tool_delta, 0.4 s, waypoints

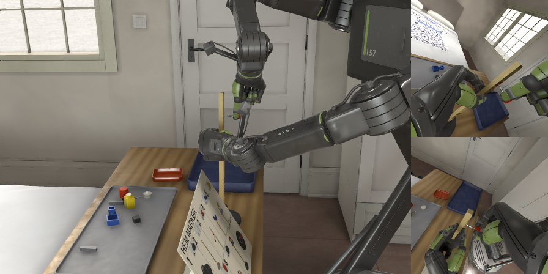R 72 385 1188, -20 98 3, 24 2 97, 2, tips 15 33 124, 16 56 126, 6 45 63, -10 42 56, -22 41 51. L 25 445 1189, 20 23 95, 98 1 -21, 8, tips 15 -32 125, 24 -55 126, 7 -55 126, -10 -40 60, -21 -40 55. Base. Camera 712, -1 35 94, 100 3 0

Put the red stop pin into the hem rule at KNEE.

R500501501500500500498t501512496i502488496m500500500r500500500l500500500 L500500500500500500492t502487496i499505498m499507497r500498496l500499497 B500500500
